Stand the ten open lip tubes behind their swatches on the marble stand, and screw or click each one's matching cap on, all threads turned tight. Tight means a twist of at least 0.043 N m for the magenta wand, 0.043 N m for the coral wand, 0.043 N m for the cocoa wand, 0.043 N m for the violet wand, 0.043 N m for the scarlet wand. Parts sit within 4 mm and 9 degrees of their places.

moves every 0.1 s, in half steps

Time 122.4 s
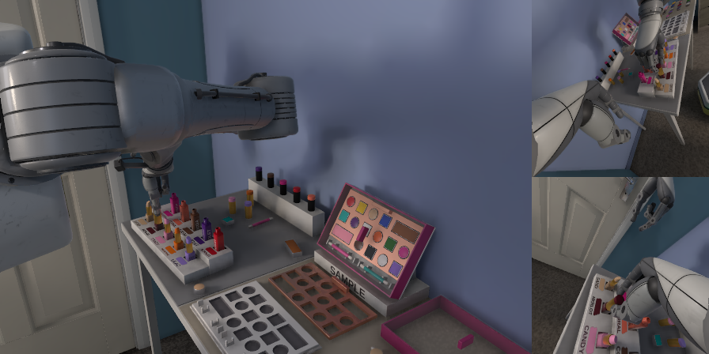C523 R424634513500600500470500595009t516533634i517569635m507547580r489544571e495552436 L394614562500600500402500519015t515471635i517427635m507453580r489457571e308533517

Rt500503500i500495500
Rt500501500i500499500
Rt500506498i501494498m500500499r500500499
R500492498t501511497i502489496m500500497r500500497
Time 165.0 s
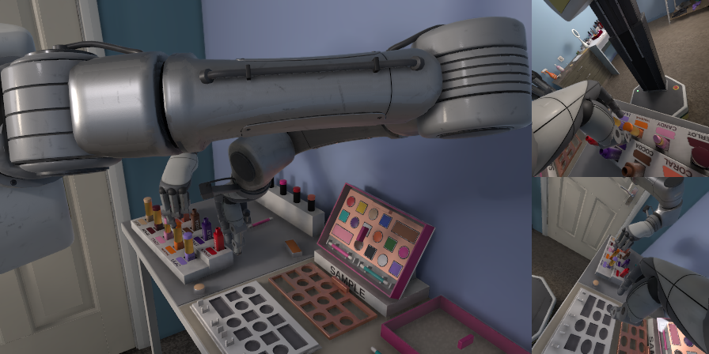C523 R478614435500600500460500592014t515530634i516572636m507547580r489543571e543526358 L441629488500600500511500599017t515474635i517428635m507453580r489457571e363569527

L499506504t501498499
L500502500
Lt500499500
hold
hold
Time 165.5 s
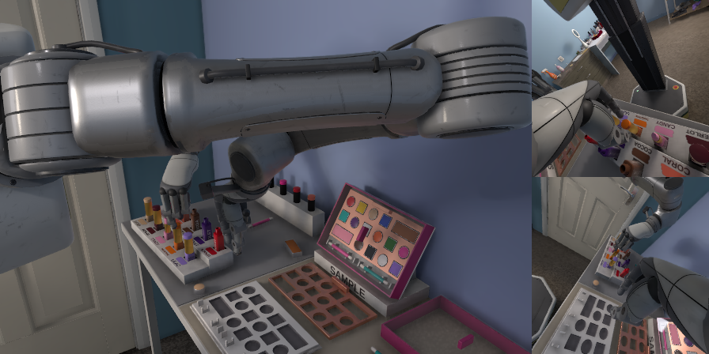C523 R478614435500600500460500592014t515530634i517572636m507547580r489543571e543526358 L441630489500600500511500599015t515471634i517428635m507453580r489457571e363569527

L498514498t501497500i500502500
L498526498t501495500i500504500
L498520498
Lt501496500i500504500
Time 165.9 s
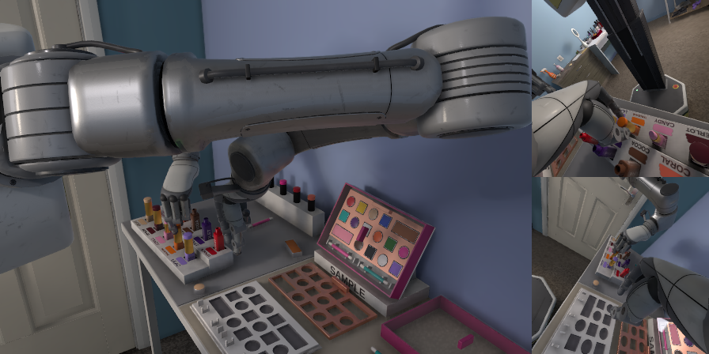C523 R478614435500600500460500592014t515530634i516572636m507547580r489543571e543526358 L441634489500600500511500599008t516467634i517431635m507453580r489457571e364571526

L498500498t501496500i500504500
Lt501496500i500504500
Lt500499500i500501500
Lt500495498i501506498m500500499r500500499
L498494500t501489496i502511496m500500497r500500497
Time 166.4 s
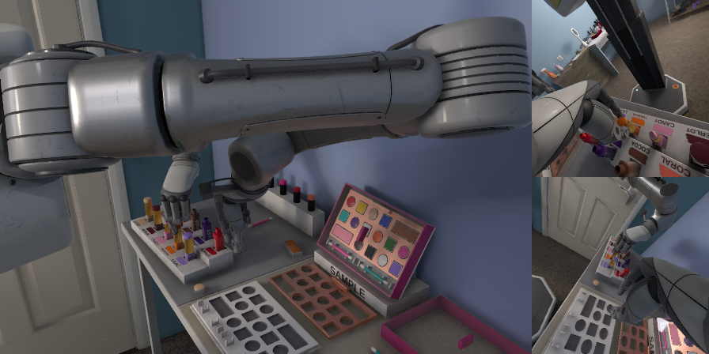C523 R478614435500600500460500592014t515530634i516572636m507547580r489543571e543526358 L441634488500600500511500599006t516465635i517433636m507453580r489457571e364571526

L498490500t501486495i502513495m500500496
L498490500t501486496i502512496r500500497
Lt501487496i502512496m500500497r500500497
L500498498t501487496m500500497r500500497
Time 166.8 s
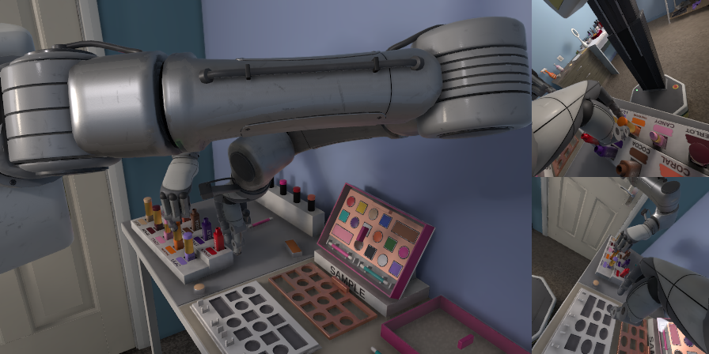C523 R478614435500600500460500592014t515530634i516572636m507547580r489543571e543526358 L441632489500600500511500599004t516464634i517434635m507453576r489457567e363571527

Lt501487496m500500497r500500497
Lt501487496m500500497r500499497
Lt501487496m500500497r500499497
L498502500t500493498i500506498m500500499r500500499
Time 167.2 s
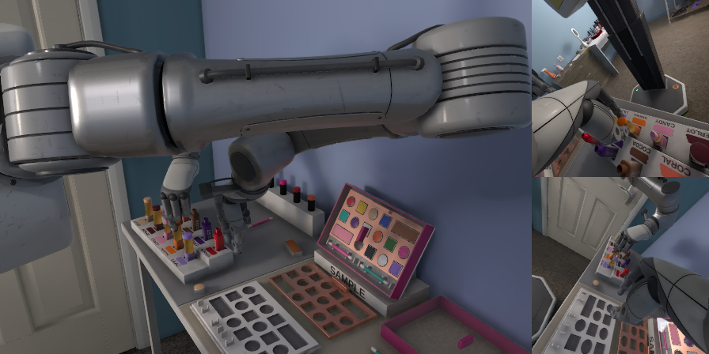C523 R478614435500600500460500592014t515530634i516572636m507547580r489543571e543526358 L442632489500600500511500599004t516464634i517434635m507453572r489456563e364571526

L498506500500498500500t500500499i500501500m500500502r500501502
L498508498t500501500i500499500
hold
Lt500501500i500499500
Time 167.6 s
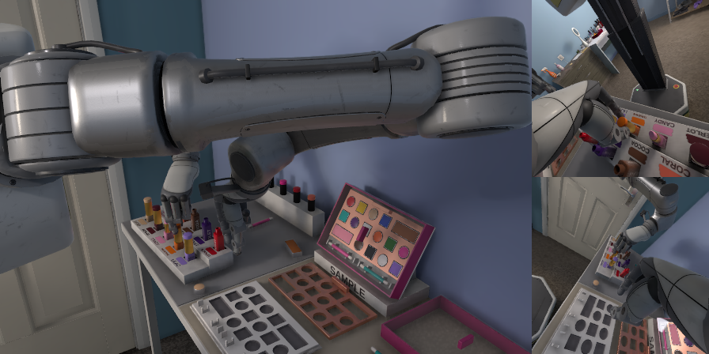C523 R478614435500600500460500592014t515530634i516572636m507547580r489543571e543526358 L442634489500600500511500599007t516466634i517432635m507453574r489457565e363571526

Li500499500
Lt499505500i500495500
Lt499508500i500492500m500500502r500500503
Li499494500r500500504
Li499496500m499500505r500500505
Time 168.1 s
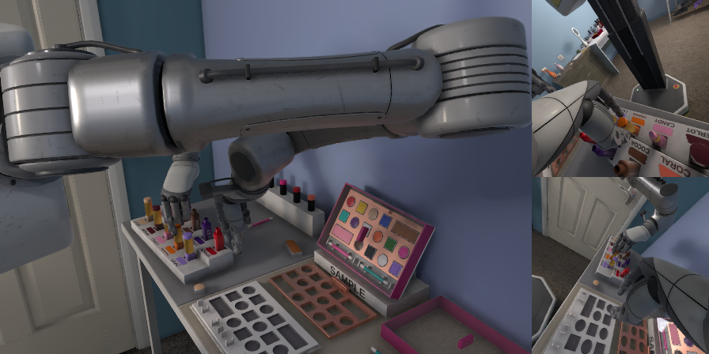C523 R478614435500600500460500592014t515530634i516572636m507547580r489543571e543526358 L442634489500600500511500599018t515473634i517425635m507453575r489457568e363571526

L498486500
L498466500
L507452514500494498500m500500502
L522448541500482500500
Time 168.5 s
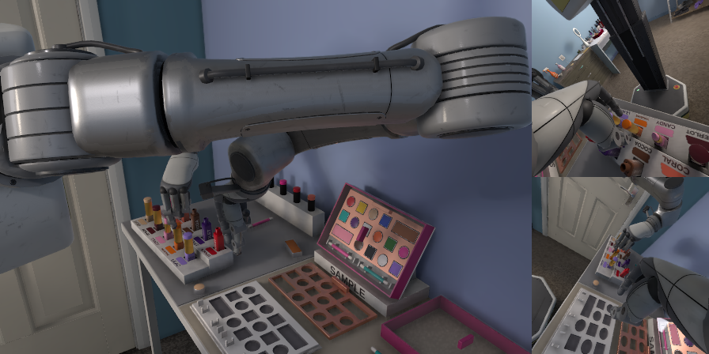C523 R478614435500600500460500592014t515530634i517572636m507547580r489543571e543526358 L442629489500600500510500599020t515474634i516424635m506453579r489457571e363568527

L536460573500468500500e508468512
L550476598500458500500
L555492611500452500500
L557502614500448498500
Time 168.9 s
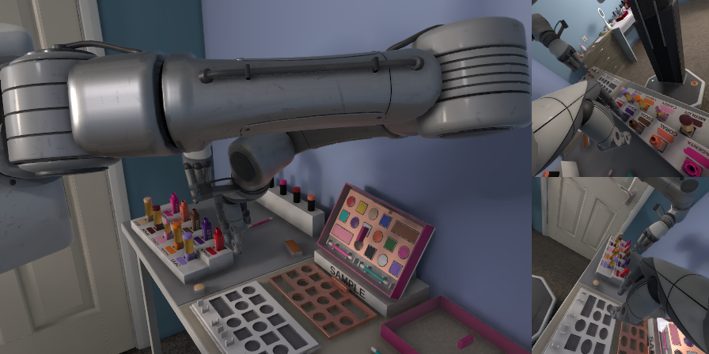C523 R478614435500600500460500592014t515530634i516572636m507547580r489543571e543526358 L451622507500600499484500599020t514474634i516423635m507454580r489457571e365563529

L555510611502450498500
L555516611502450498500
L553530603502454498500e550506494
L546546587502460498500
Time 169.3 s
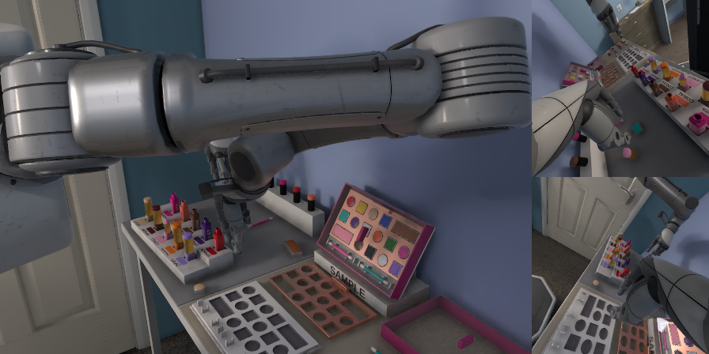C523 R478614435500600500460500592014t515530634i516572636m507547580r489543571e543526358 L465626534500600499446501584020t514474634i516423635m507454580r489457571e373564528

L532552562504470499500
L516544532504484499500
L504530509
L500518498
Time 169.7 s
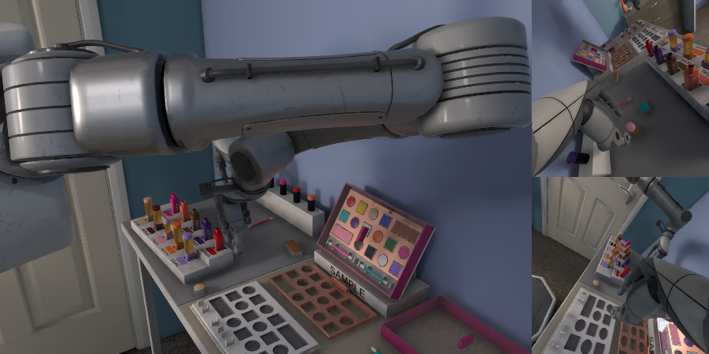C523 R478614435500600500460500592014t515530634i516572636m507547580r489543571e543526358 L469636543500600499434501575020t514474634i516423635m507454580r489457571e379568526

hold
hold
hold
L494516499t500498500i500502500
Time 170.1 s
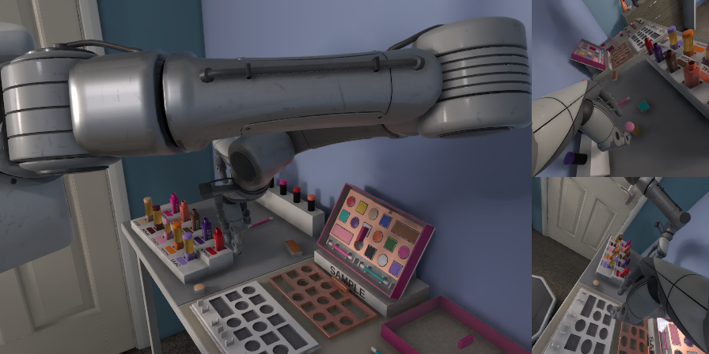C523 R478614435500600500460500592014t515530634i516572636m507547580r489543571e543526357 L470637543500600500434500576020t514474634i516424635m507454580r489457571e379568526

L494530499t501496500i500504500
L495530497
L499522496500498500500i500504500
L498514498t501498500i500504500
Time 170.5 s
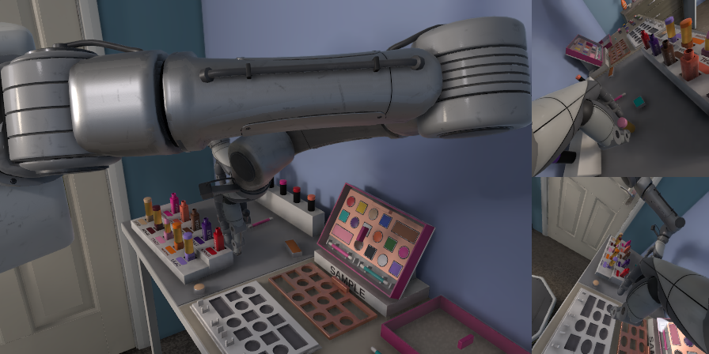C523 R478614435500600500460500592014t515530634i516572636m507547580r489543571e543526358 L469644543500600500434500575014t515471634i517428635m507454580r489457571e380572524

hold
Lt501498500i500504500
Lt500498501i500504500
Lt500498501i500504500
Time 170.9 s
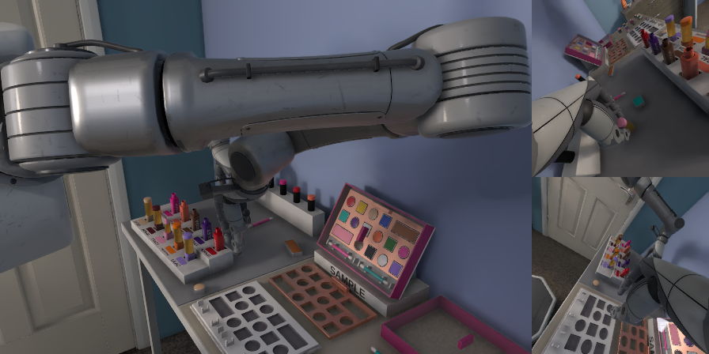C523 R478614435500600500460500592014t515530634i516572636m507547580r489543571e543526358 L469644543500600500434500575010t515469634i517431635m507453580r489457571e380572524

L498496498t500497500i500504500
L498480498t501495500i500505500
L498458498t501495500i500505500
L495424493500502500500t500496499i500504499
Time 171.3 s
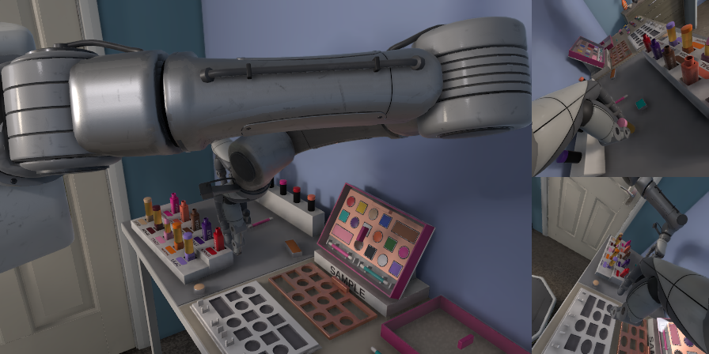C523 R478614435500600500460500592014t515530634i516572636m507547580r489543571e543526358 L469638543500600500434500575007t516467635i517434636m507453580r489457571e379570525

L487396483500506500500t501490497i502510496m500500497r500499498e475450523
L467386463500514500500t501484494i503516493r500500497e456444526
L447392438500522500500t502483494i503516494m500500496r500500497
L429420416498528502500t501482494i502516494m500500497r500500497
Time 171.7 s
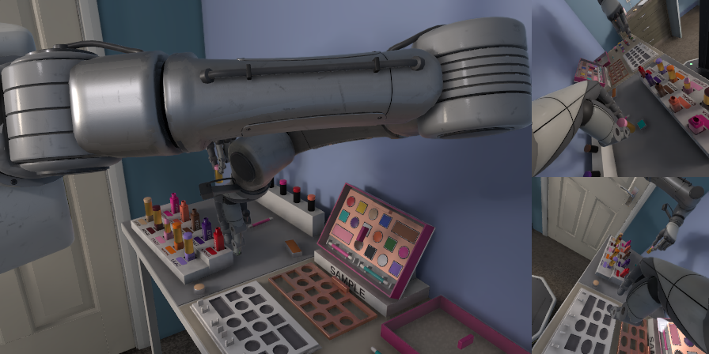C523 R478614435500600500460500592014t515530634i516572636m507547580r489543571e543526357 L461615533501600502444499583005t516466634i517436635m507453577r489457568e367559530

L416452399498534502500t501482495m500500497r500500497
L410482392498538502500t501483495m500500497r500500497
L410502392498540502500t502483495m500500497r500499497e440492496
L416524401498536502500t502483495m500500497r500499497
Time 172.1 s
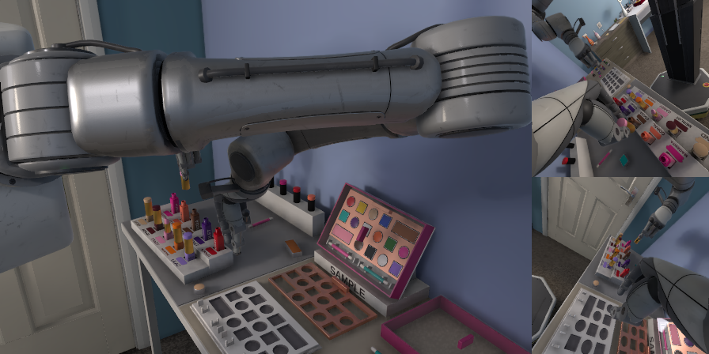C523 R478614435500600500460500592014t515530634i516572636m507547580r489543571e543526357 L442612511501600502468498595005t516466634i517436635m507453573r489456564e352556531

L428540414496530501500t501483495m500500497r500499497
L452544443495520503500t501483495m500500497r500499497
L477538473498510502500t501483495m500500497
L494524491t501483495m500499497r500499499
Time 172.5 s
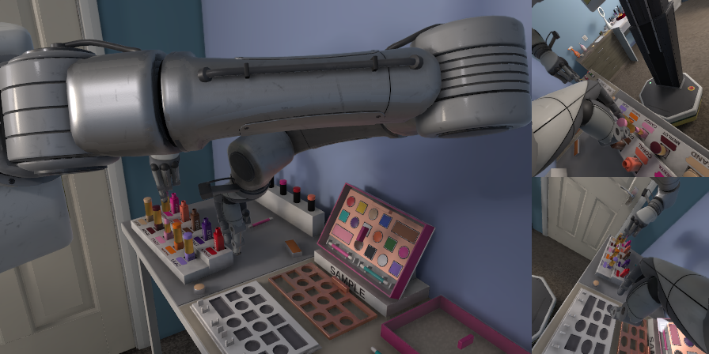C523 R478614435500600500460500592014t515530634i516572636m507547580r489543571e543526358 L433621501501600500480500598005t516466634i517436635m507453570r489455561e345559529

L497512495t501483495r500499499
Lt501483495
Lt501483494
Lt501483494
Lt501483495
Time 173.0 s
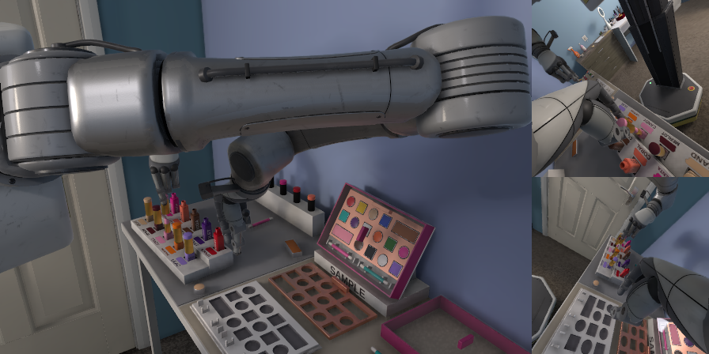C523 R478614435500600500460500592014t515530634i516572636m507547580r489543571e543526358 L433622501500600500480500598006t516465634i517436635m507452568r489454560e345560528

L500500498t501483495
L499504496502500500500t501483495
L497508493504500503500t501483495
L497512493t501483495
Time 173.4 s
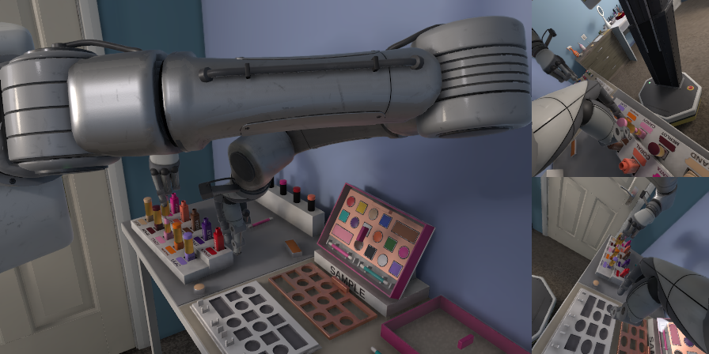C523 R478614435500600500460500592014t515530634i516572636m507547580r489543571e543526358 L433623500500600501480499598006t516466634i517436635m507452568r489454560e346561528

L499516496502500500500t501483495
L498522498t501483495
L498524498t501483495
L498526498t501482494
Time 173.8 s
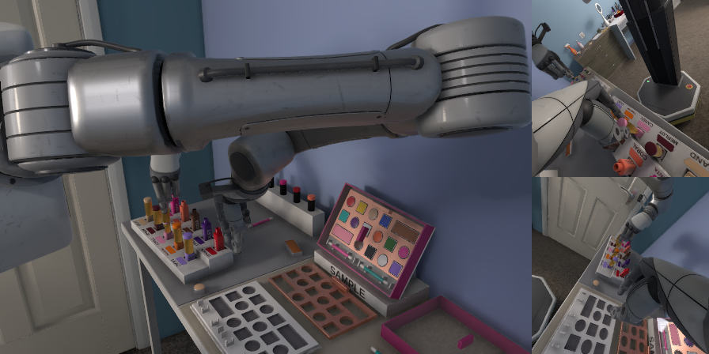C523 R478614435500600500460500592014t515530634i517572636m507547580r489543571e543526358 L433628500499600502480498598006t516466634i517436635m507452568r489454560e346563527

L498524498t501482494
L498514498t501483494
L500504498t501483495
Lt501483495
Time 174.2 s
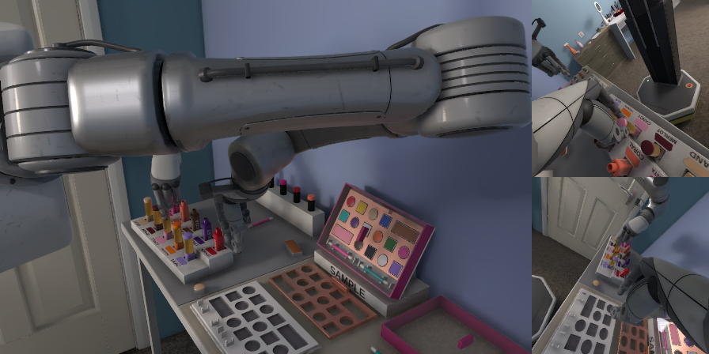C523 R478614435500600500460500592014t515530634i516572636m507547580r489543571e543526358 L433631500499600502480498598006t516465634i517436635m507452568r489454560e346565527

Lt501483495
L498498498t500487496i502512496
L498506498500498500500t500495499i501504499
L498514498t500501500i500499500
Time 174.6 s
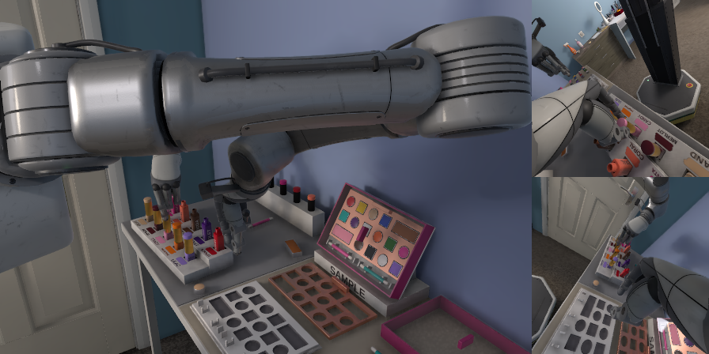C523 R478614435500600500460500592014t515530634i516572636m507547580r489543571e543526358 L433631500499600502480498598006t516466634i517436635m507452568r489454560e346566527

L498510498500498500500
L498502500t500501500
Li500499500
Lt500503500i500497500
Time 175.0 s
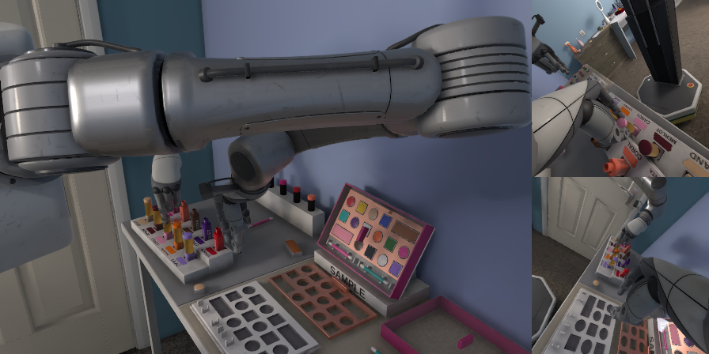C523 R478614435500600500460500592014t515530634i516572636m507547580r489543571e543526358 L433633500499600502479498598009t516468634i517434635m507452568r489454560e346567526

Lt499504500i499496500
L500496498m500500501r500500501
L500486500t500501500i500497500m500502504r500502505
L500476498500502500500i500498500m500501508r500501506
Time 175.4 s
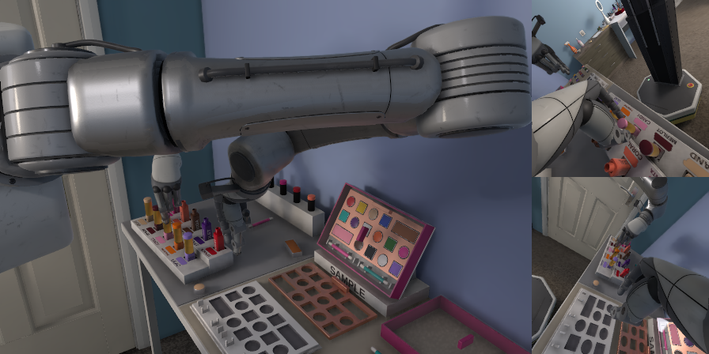C523 R478614435500600500460500592014t515530634i516572636m507547580r489543571e543526358 L433632500499600502479498598014t515471634i516430635m507452569r489454561e346566527

L502472488m500500506r500501506
L504476478498502500500m500500503r500501506
L503488474m500500502r500501505
L503502476498500500500m500500502
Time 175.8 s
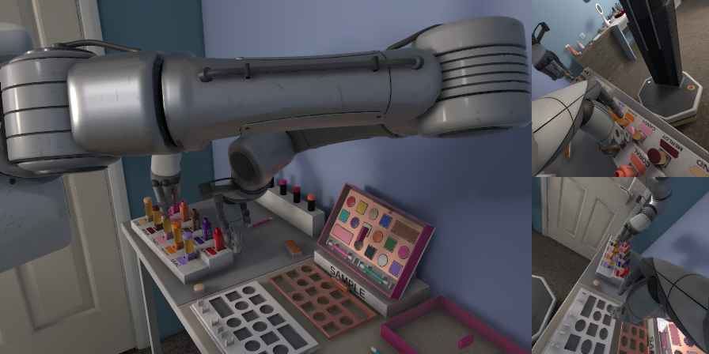C523 R478614435500600500460500592014t515530634i517572636m507547580r489543571e543526358 L434628497499600501480499598014t515471634i516428635m507453575r489456569e347565527

L501514484m500500502
L499520494498500498500m500500502
L498524498m500500502
L496530497m500500502
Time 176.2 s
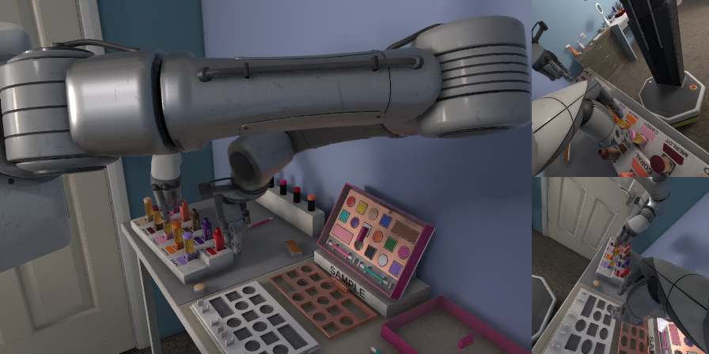C523 R478614435500600500460500592014t515530634i516572636m507547580r489543571e543526358 L434630495501600501480499598013t515470634i516428635m507453578r489456571e347566527

L496530499m499500502
L496526499t500501501m499500502
L496510499
L496494501494500501500
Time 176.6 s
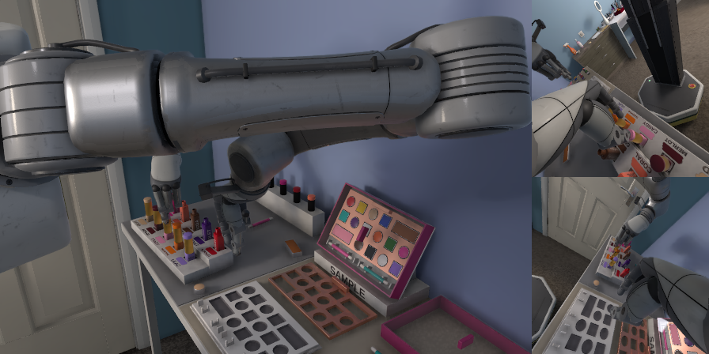C523 R478614435500600500460500592014t515530634i516572636m507547580r489543571e543526358 L434630495500600503480497598014t515471634i516428635m506454580r489456571e347566527

L494490517
L492494531
L491500523
L496506509
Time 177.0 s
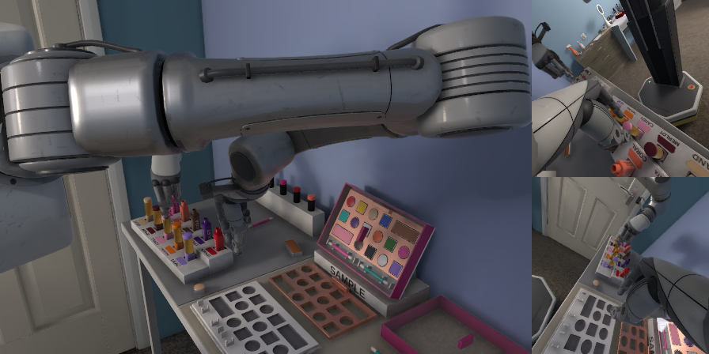C523 R478614435500600500460500592014t515530634i517572636m507547580r489543571e543526358 L433629500500600500480500598015t515471635i516428635m506454580r489456571e346565527

hold
L500502500
hold
hold
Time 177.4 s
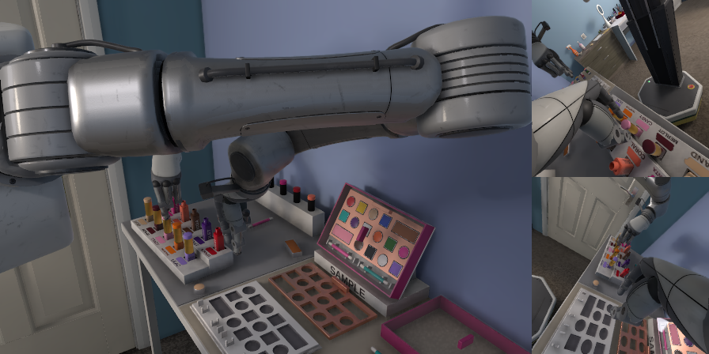C523 R478614435500600500460500592014t515530634i516572636m507547580r489543571e543526358 L433630500500600500480500598015t515471635i516428635m506454580r489456571e346565527

L498512500t501497500i500501500
L500524500t501494500i500504500
L500520500t501494500
Lt501495500i500505500
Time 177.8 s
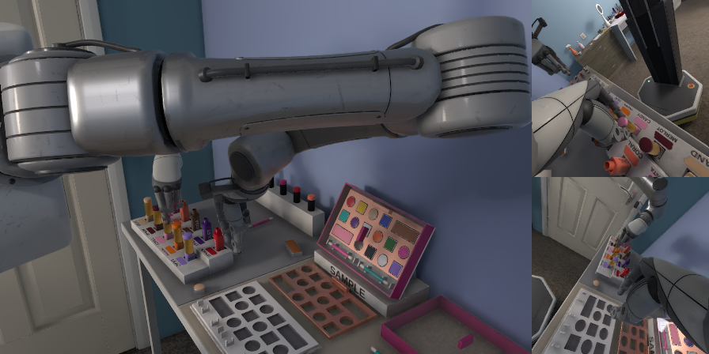C523 R478614435500600500460500592014t515530634i516572636m507547580r489543571e543526358 L433633500500600500480500598010t516468635i517430635m506454580r489456571e346567526

Lt501495500i500505500
Lt501495500i500505500
Lt500496499i500504499
Lt501491497i502509497m500499498r500500498
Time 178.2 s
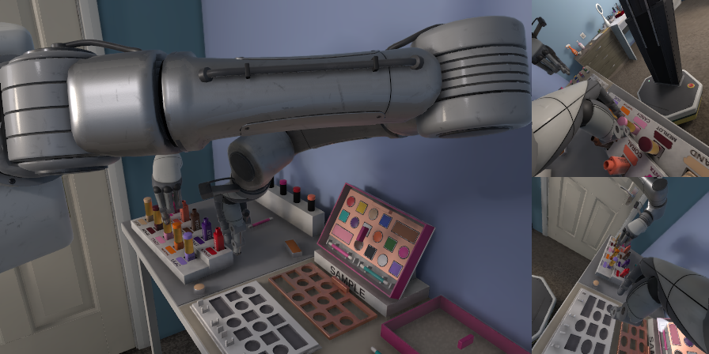C523 R478614435500600500460500592014t515530634i516572636m507547580r489543571e543526358 L433634501500600500480500598005t516464635i516432636m506453580r489456571e346567526

L498494498500492500500t501486495i502514495m500500496r500500497
L498488498500486500500t501486495r500500497
L498490498500490500500t501484495i502514495m500500497r500500497
Lt501485495m500500497r500500497
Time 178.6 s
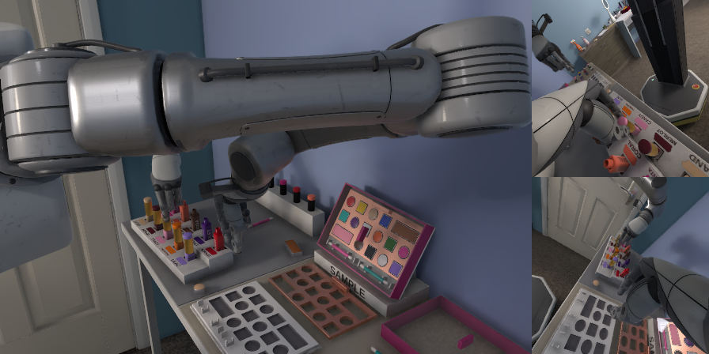C523 R478614435500600500460500592014t515530634i516572636m507547580r489543571e543526358 L433632501500600500474500596004t516463634i517434635m506453576r489456567e344567526

Lt501485495m500500497r500500497
Lt501485495m500500497r500499497
Lt501489497i502511497
L498504498500498500500t500496499i500504499m500500501r500500501
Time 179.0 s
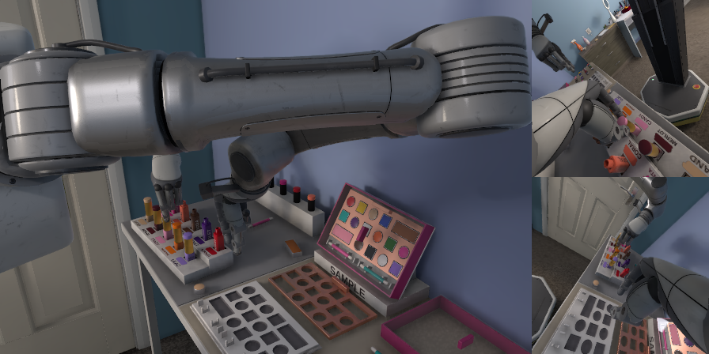C523 R478614435500600500460500592014t515530634i516572636m507547580r489543571e543526358 L433632501500600500473500596004t516463634i517434635m507453573r489455564e344567526

L498508498500496500500t500501500i499500500
L498506500i499500500
Lt500501500i500499500
Lt500501500
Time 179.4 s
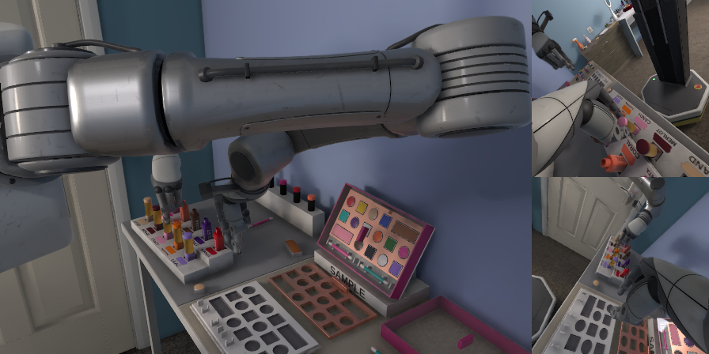C523 R478614435500600500460500592014t515530634i516572636m507547580r489543571e543526358 L433634501500600500472500596007t516465634i516432636m507453574r489456565e344567526

Lt499503500i500497500
Lt499506500i500495500m500500502r500500502
Lt499505500r500501504
Li500498500m500501504r500501504
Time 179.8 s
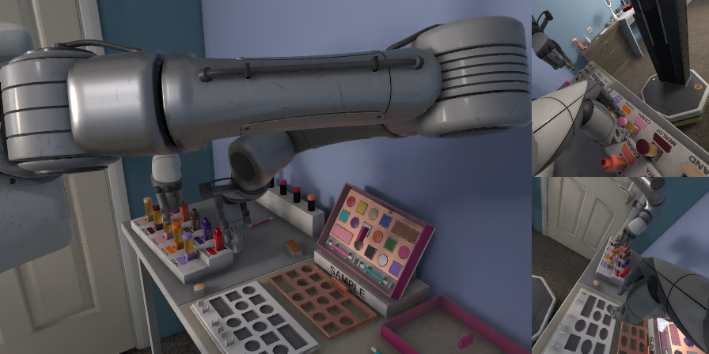C523 R478614435500600500460500592014t515530634i516572636m507547580r489543571e543526358 L433634501500600500472500596014t515470635i517428636m507453576r489456567e344567526

L500496498m500500502r500500504e505494503
L500480498i499501500m500500502r500500502
L500458498500502500500m500499502
L504432499
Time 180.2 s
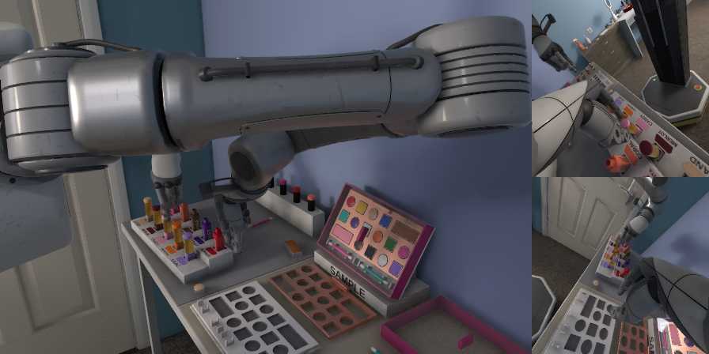C523 R478614435500600500460500592014t515530634i516572636m507547580r489543571e543526358 L433630501500600500472500596015t515471634i516427636m507453579r489457571e344564527

L514416503
L544424513m500500501
L575442523
L589468526
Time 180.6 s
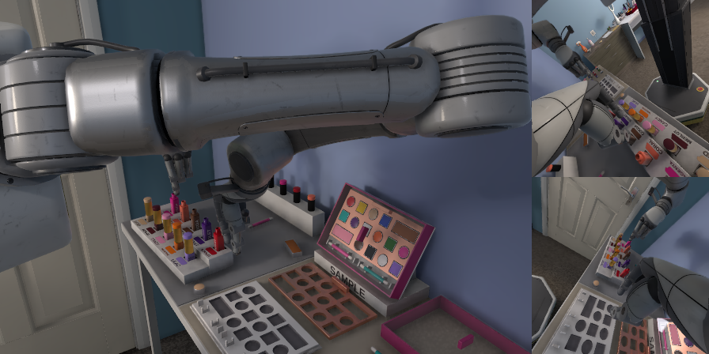C523 R478614435500600500460500592014t515530634i516572636m507547580r489543571e543526358 L442614504500600500473500596015t515471634i516428636m507453580r489457571e353559530

L587488526
L562498519
L536502511502500498500
L513504505
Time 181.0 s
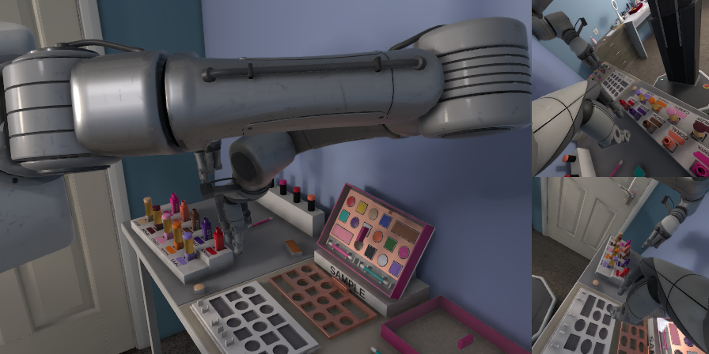C523 R478614435500600500460500592014t515530634i517572636m507547580r489543571e543526358 L457613508499600499473500596015t515471634i516428636m507453580r489457571e367560530

L502506500
hold
hold
hold
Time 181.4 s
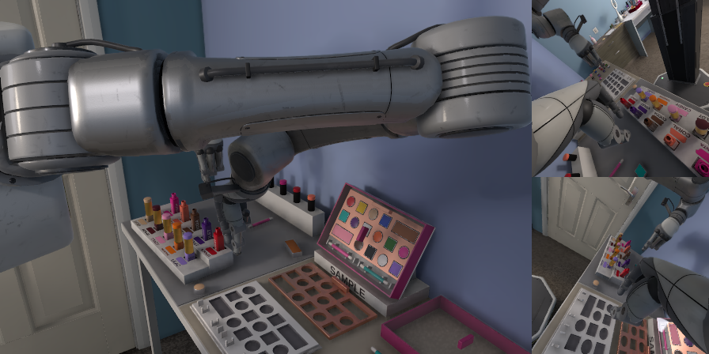C523 R478614435500600500460500592014t515530634i516572636m507547580r489543571e543526358 L457614509500600500473500596015t515471634i516428636m507453580r489457571e367561530

Lt500501500i500498500m500500501
Lt498509501i500488502m499499512
Lt496523502i503475502m498488534
Lt495533500i506467500m497457551
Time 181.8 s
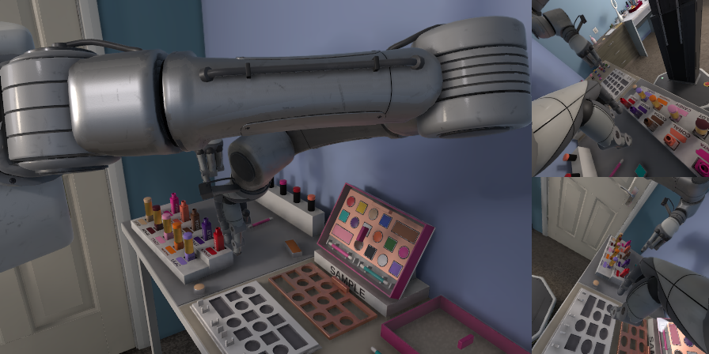C523 R478614435500600500460500592014t515530634i516572636m507547580r489543571e543526358 L457614509500600500473500596030t513480636i517415638m506452594r489457571e367561530

Lt495530497i509476498m499443542
Li507484497m502447521
Lm503469503
hold
